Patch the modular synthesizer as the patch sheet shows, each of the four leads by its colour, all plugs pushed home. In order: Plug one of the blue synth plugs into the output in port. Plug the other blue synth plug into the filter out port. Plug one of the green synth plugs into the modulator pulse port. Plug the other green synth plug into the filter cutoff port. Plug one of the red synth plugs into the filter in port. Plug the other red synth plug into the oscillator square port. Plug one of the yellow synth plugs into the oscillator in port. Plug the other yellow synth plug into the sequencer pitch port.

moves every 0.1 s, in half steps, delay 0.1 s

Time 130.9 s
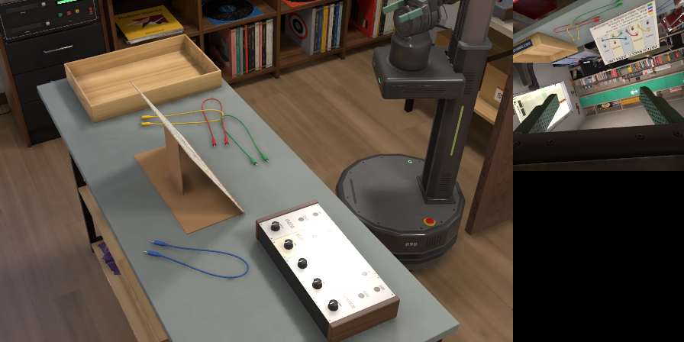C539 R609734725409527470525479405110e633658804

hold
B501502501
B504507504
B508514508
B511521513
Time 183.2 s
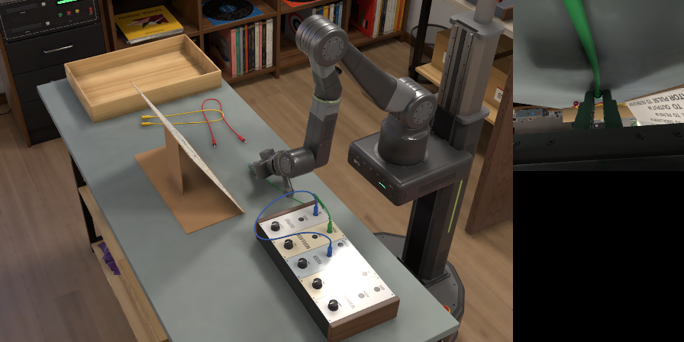C539 R499815637449557564422500438011e542693608

R501498502498500501500
R502484499496502505500
R504464495492504510500
R511442488482508517500
R517426479472512526500
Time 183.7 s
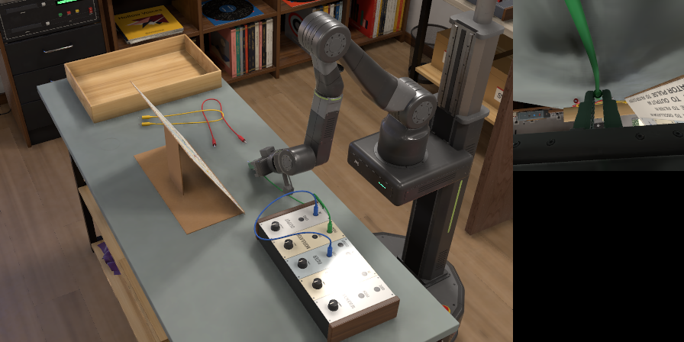C539 R499812636448557563421495439010e545690609

R526414463460516534500
R535408445451518538500
R544412434445516537500
R549420426442514535500
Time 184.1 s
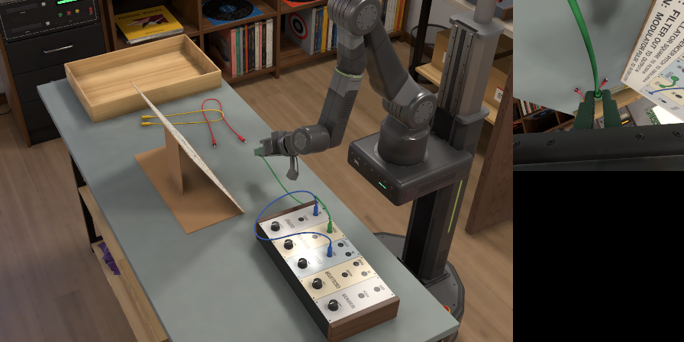C539 R504794628440560552420460455010e565673614

R551426422439512532500
R553430418436512527500
R556438416435510522500
R559444412436508517500
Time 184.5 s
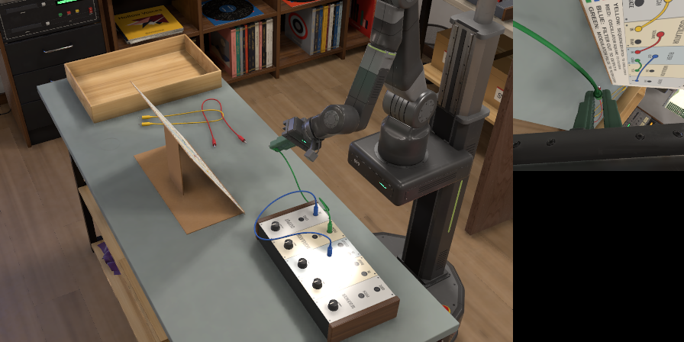C539 R515777611429564530431428489010e589661623

R562450407435506511500
R565458403435506503500
R568470401437504497500
R570480397441504492500
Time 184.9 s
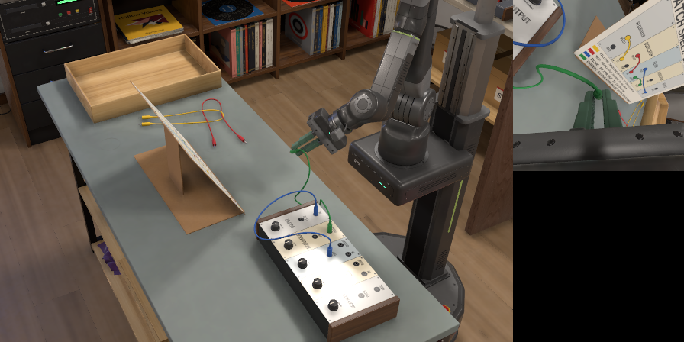C539 R527767594424565506438425524010e606657634

R573490397444506485500
R575500396448506480500
R573512397453508477500
R572526400459512472500
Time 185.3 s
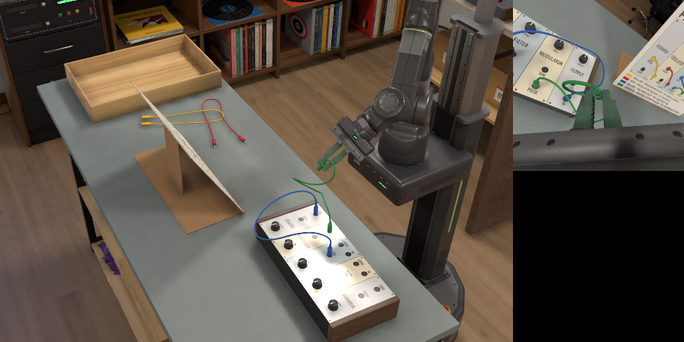C539 R543763572429567481436448556010e610657637

R567550413466518468500
R554574427475524466500
R529594439482530466500
R504602449487534470500
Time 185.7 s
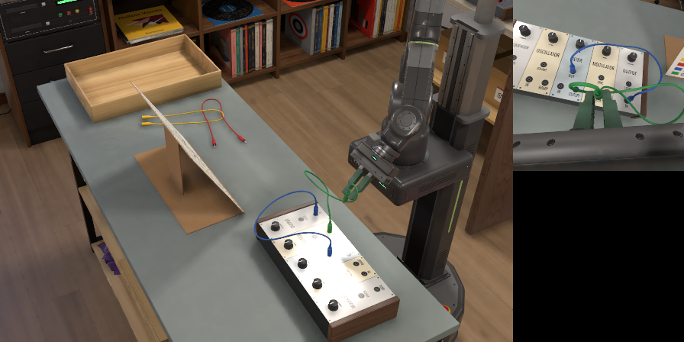C539 R558771552440574469437480575010e608659623

R486576461491528480500
R480542470495518489500
R481520479497510495500
R484510487496506498500
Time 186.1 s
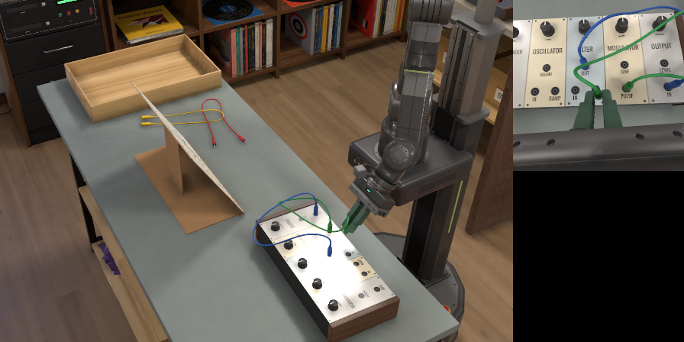C539 R558790540448582475454498589010e603666603

R491504494
hold
hold
hold
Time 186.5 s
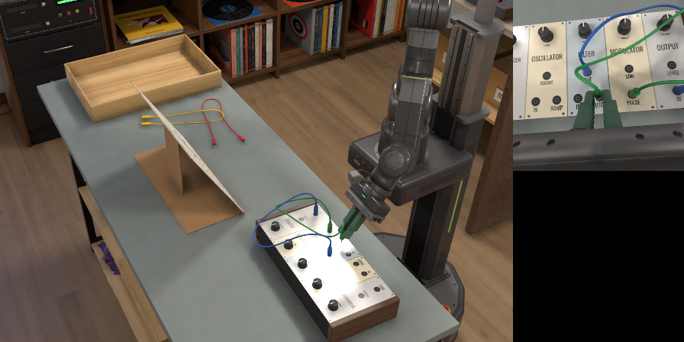C539 R556792538449582475456500590010e601668600

hold
hold
R498498504
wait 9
R500506500
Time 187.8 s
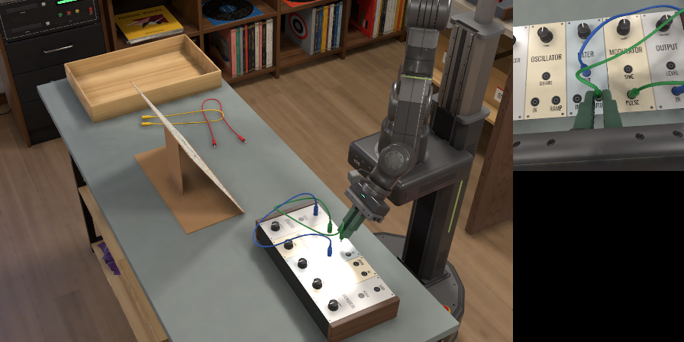C539 R555791538449582475456500590010e601667600

R499512498
R500514500
R501514502
R501514502
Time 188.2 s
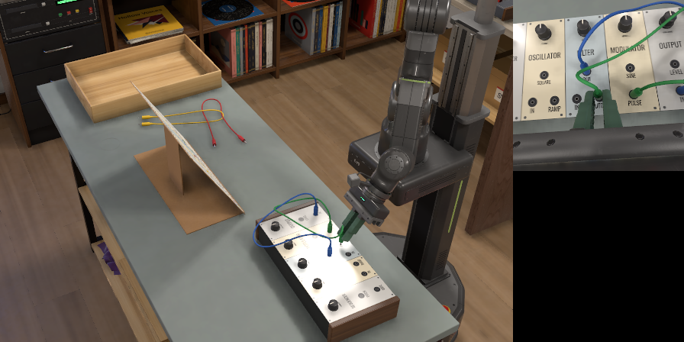C539 R555794538448582475456500590010e600669598

R501518502
R501522502
R501522502
R500524500
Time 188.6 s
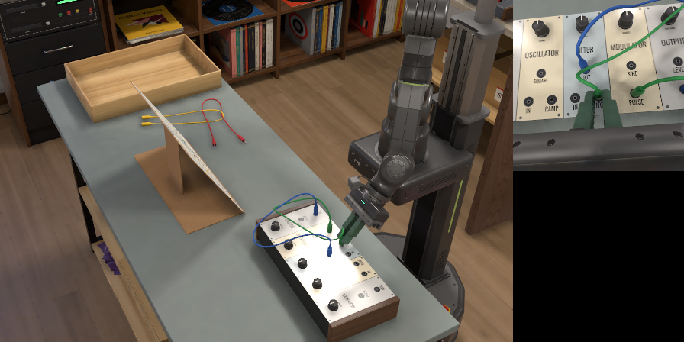C539 R555796538447581474456500590010e599670596

R501520502
R501522502
R501520502
R501514502
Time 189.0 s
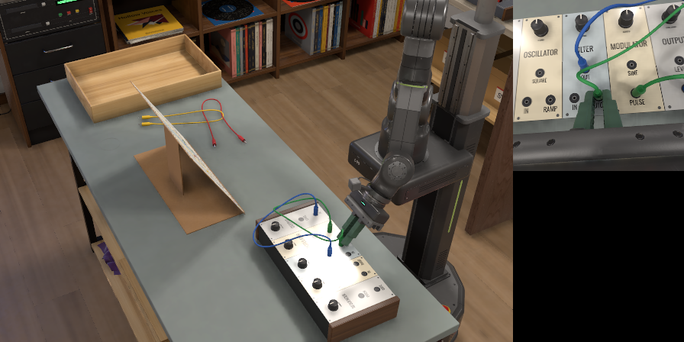C539 R555797538446580474456500590010e598671594

R501508502
R501504502
R501500502
R501498502
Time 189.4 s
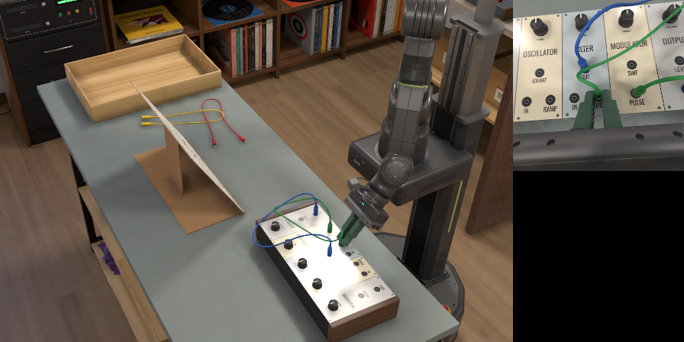C539 R555797538448581475456500590010e599671595

hold
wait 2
R501498502500500500511
hold
hold
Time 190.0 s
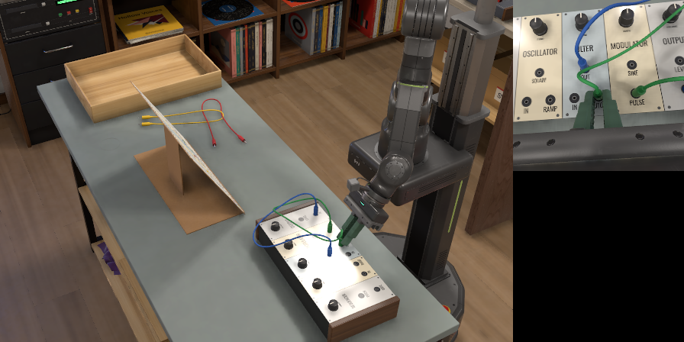C539 R555797538448582475456500590010e599670595

hold
hold
hold
R502498503
R509484506497498499500
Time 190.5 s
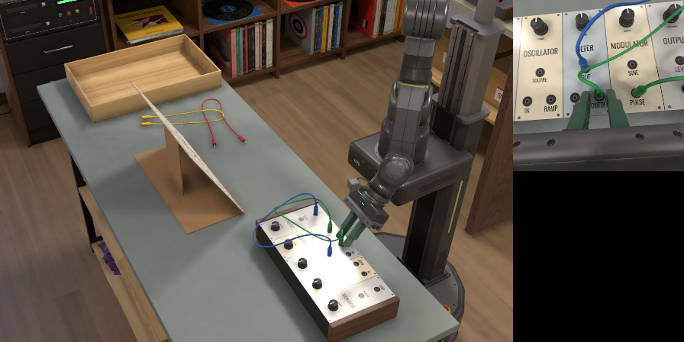C539 R555797538448582475456500590021e599670595

R518468512496496501500
R527448523495496503500
R532434536493498504500
R524428564495504506500
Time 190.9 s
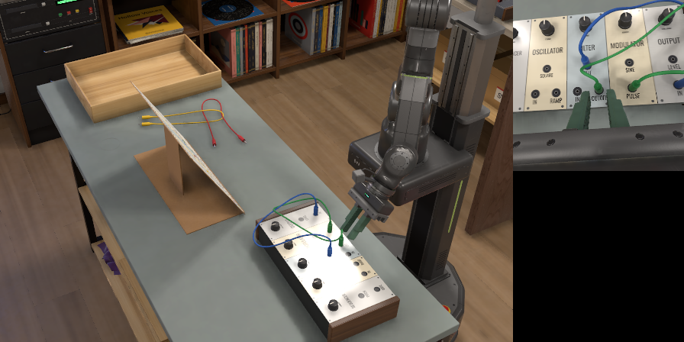C539 R559791540448581472454502589021e602666602

R509432591500512507500
R488450610506522505500
R468470621511530502500
R456486624516536499500
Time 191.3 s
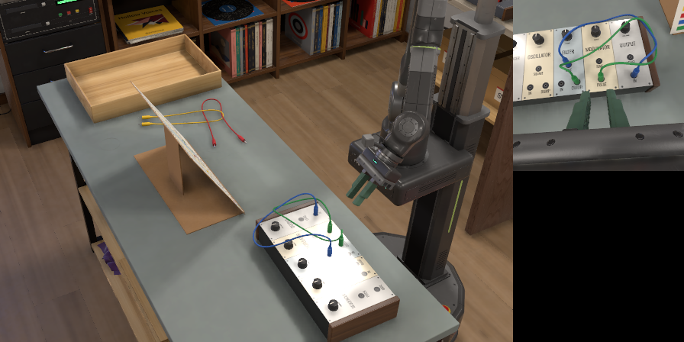C539 R561777558442578476462501592021e609659624

R450492626517542496500
R450496626517546493500
R451498623517550489500
R452498617514554485500
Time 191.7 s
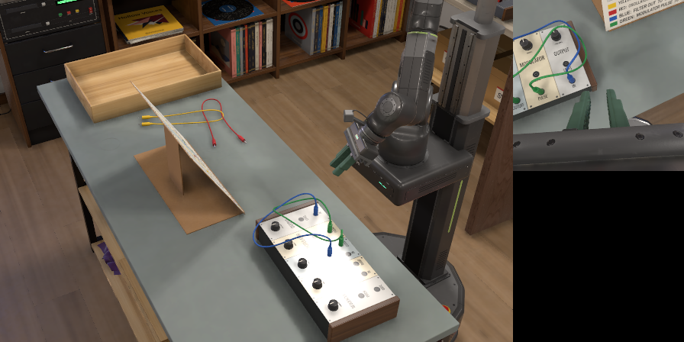C539 R553774582441581498486492599021e610657636

R453500609513558484500
R453504597511558480500
R451506589508558480500
R450508583504558481500
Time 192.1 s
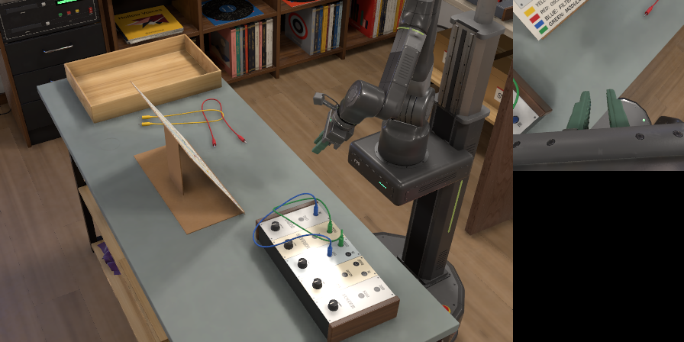C539 R543774606456586527523482596021e607657636

R451510577500558478500
R447512572497558478500
R444512567493556478500
R439514563488554479500
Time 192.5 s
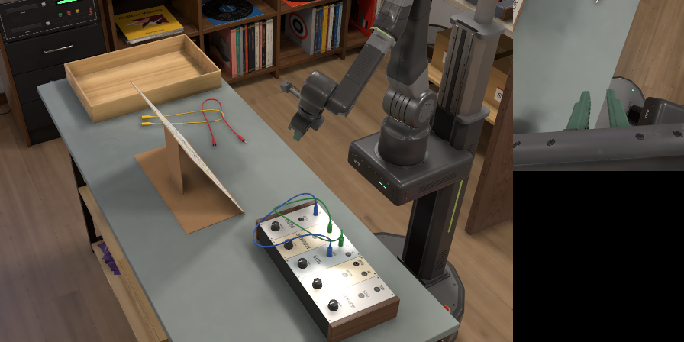C539 R531777625490591540561474575021e595659631

R436516563483552478500
R432516563478550479500
R429516563473546482500
R428516561468544485500
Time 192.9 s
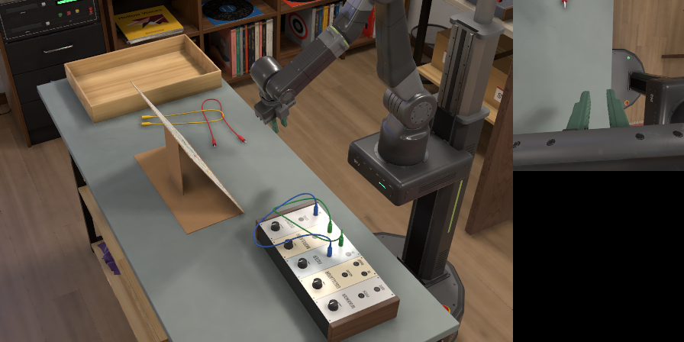C539 R517780639519595526581470550021e575664632

R425516561466540489500
R422514563463534491500
R420514564461530495500
R416516565457526500500
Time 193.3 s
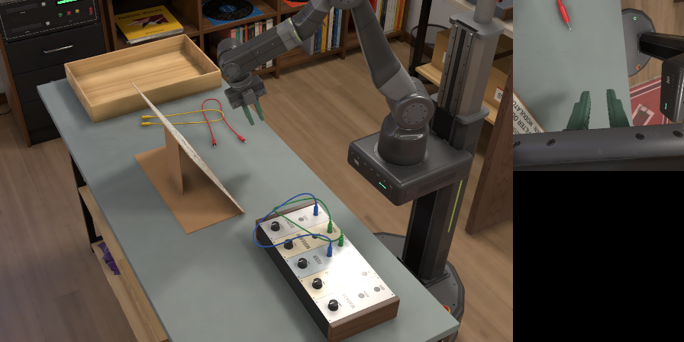C539 R502783650531595497590471533021e555673644

R416518565455522504500
R416524565452518508500
R419534562452514511500
R426552558452510511500
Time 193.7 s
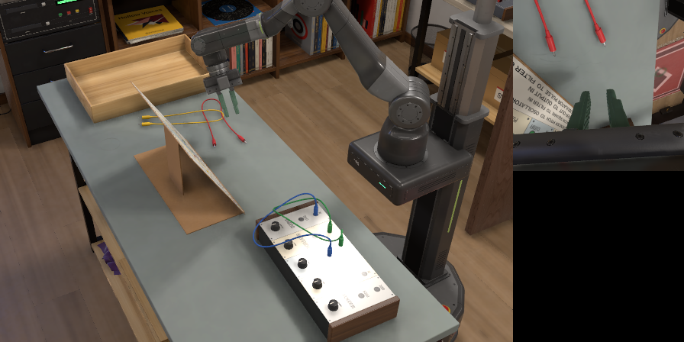C539 R483787665528588461595481524021e539687662

R438564552455506511500
R460560534467504508500
R481546518479502505500
R492532506488500503500
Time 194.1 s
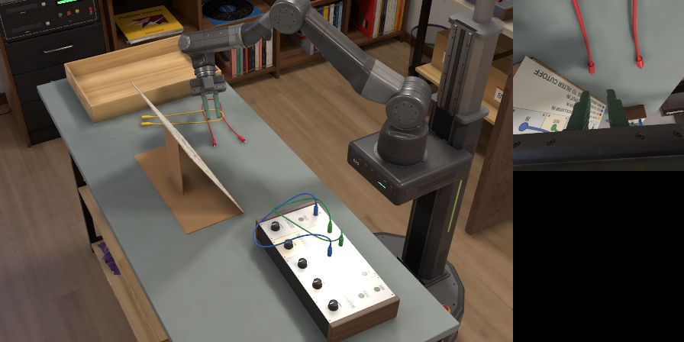C539 R467800678518569430598497522021e526709679

R495524503492500503500
R499512503496502501500
hold
hold
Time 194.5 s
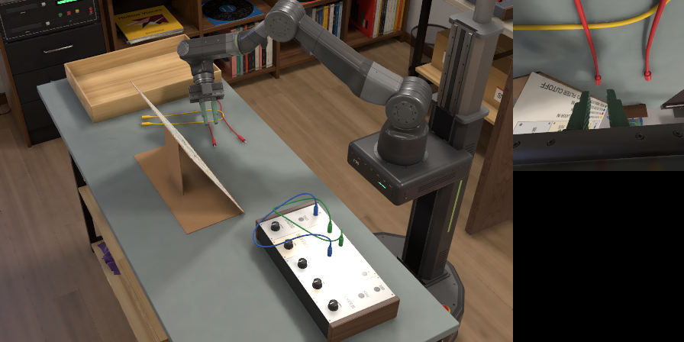C539 R466806679517564425598500521021e524716683

hold
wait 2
R503496498
R504496495
hold
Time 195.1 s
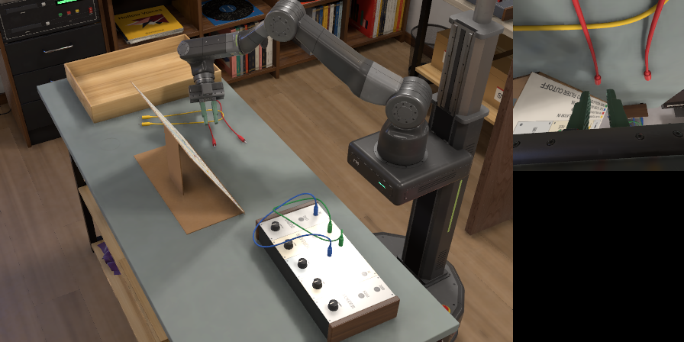C539 R466806679516564425598500521021e524716683

hold
hold
R508508480494504499500
R512518461489506498500
R510526454487506499500
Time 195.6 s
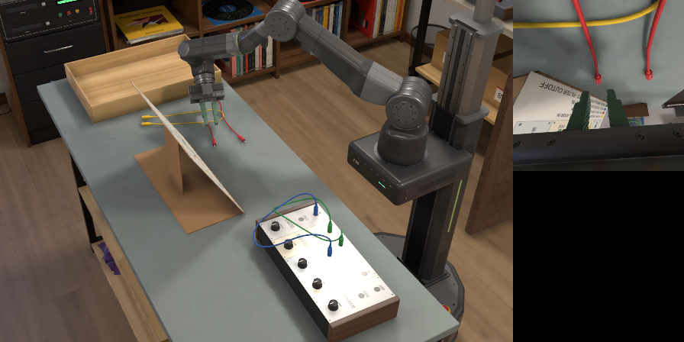C539 R466806677516563424598500520021e524716682

R509528460490506500500
R508526473
R505522482
R505516489
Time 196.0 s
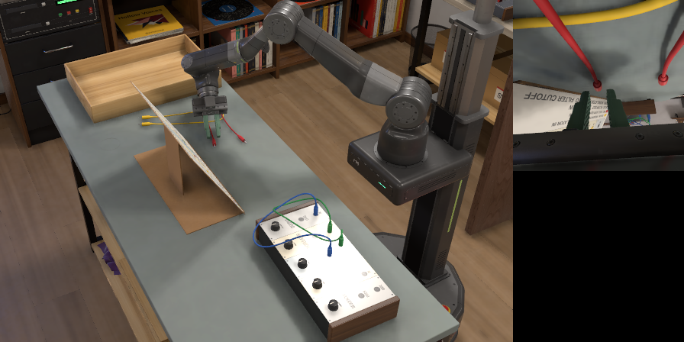C539 R468813669513557419599500516021e522717681

R504512492
hold
hold
R502500499500500500478
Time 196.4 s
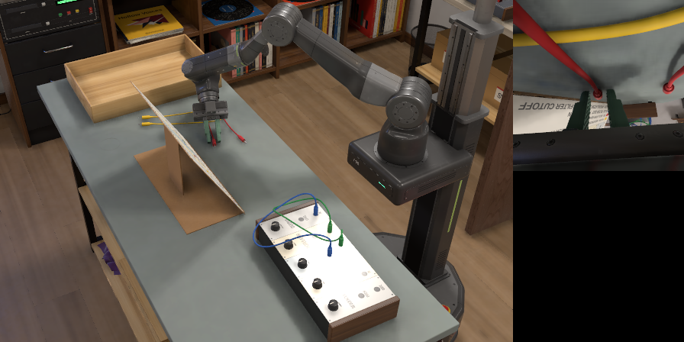C539 R468815667513557419599500516021e521719680

hold
hold
hold
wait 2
R503498498
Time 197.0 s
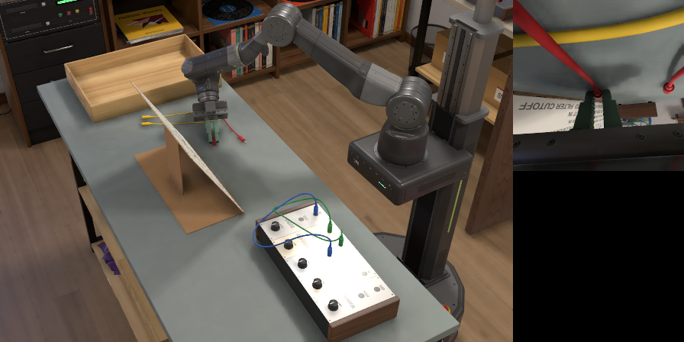C539 R468815667513557419599500516010e521719680

R510488490504500499500
R519474482508498497500
R533460470514494495500
R545454460520492491500
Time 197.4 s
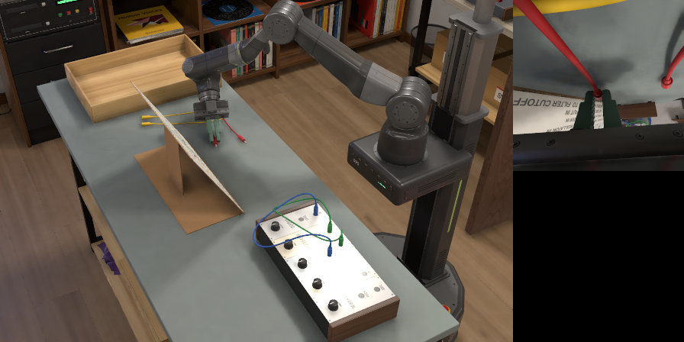C539 R470813665514559421599498517010e523715678

R562456446530486487500
R577462436537482487500
R584472431541478489500
R585478433541476489500
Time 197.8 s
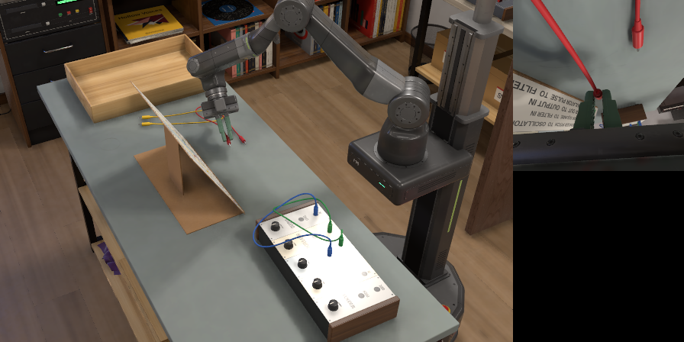C539 R482804654526573436596486524010e530698664

R583484434540472492500
R582484435541470496500
R578480437540466502500
R575476439536464507500
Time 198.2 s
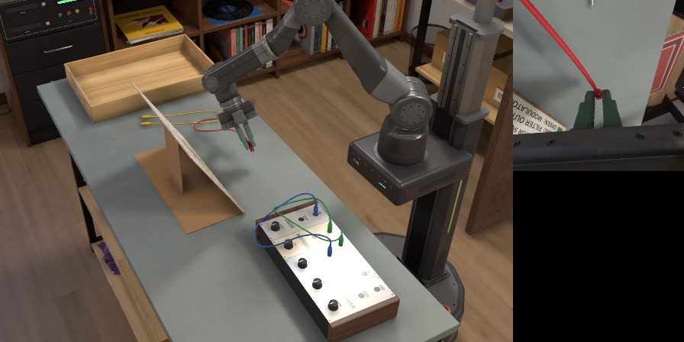C539 R500801640540586468589472536010e541684645

R569470438533462514500
R565464439530460519500
R560458440525458522500
R554454441520458525500
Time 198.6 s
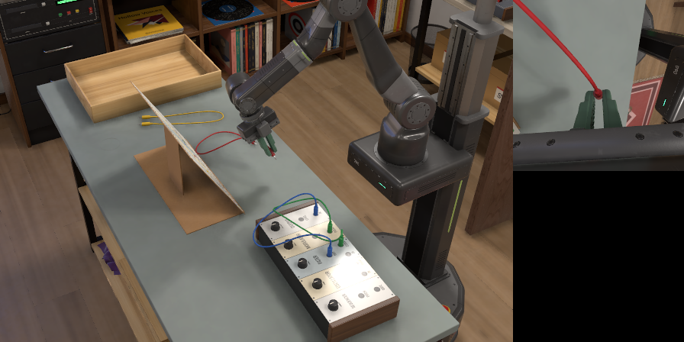C539 R515795626536593503579468553010e559673629

R547448441516458530500
R544446441512458533500
R543446439507458532500
R541448436502456532500
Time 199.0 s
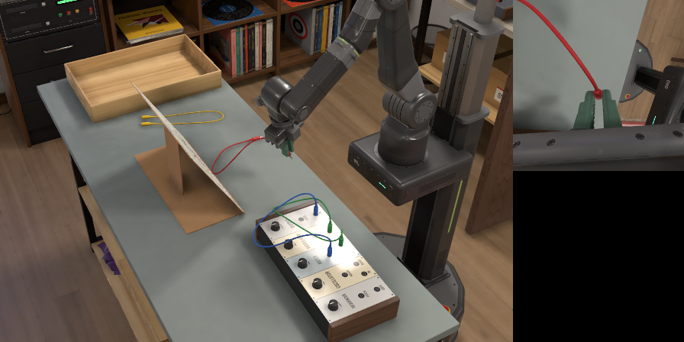C539 R525784613510597523565476572010e582663624

R542450430498454533500
R545456424495454532500
R546464415494452531500
R546470408493450529500
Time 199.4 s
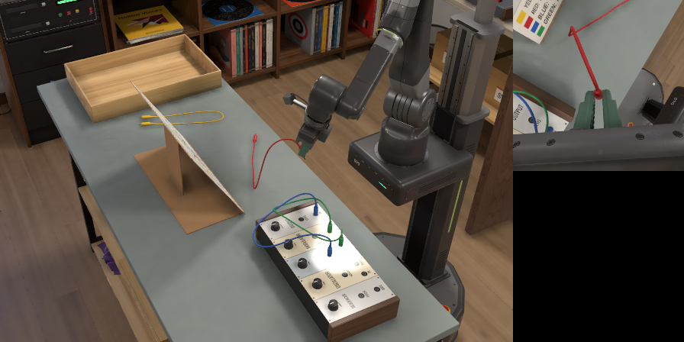C539 R535773597477595521541489591010e601658630

R549476401491452526500
R550484396490452524500
R551492393489454520500
R551500393490456517500
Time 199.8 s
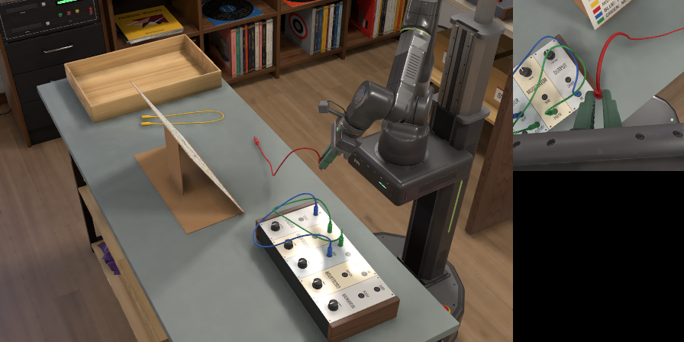C539 R546767576453588503506499600010e609657634

R551512393492458513500
R553522396493462512500
R550542406497464507500
R543562418502468503500
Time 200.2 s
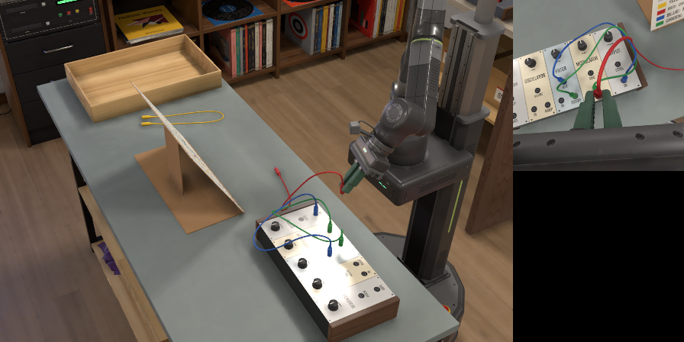C539 R557769553445582482475504597010e610658625

R524580428506476501500
R506588438507482500500
R487568453
R478540467
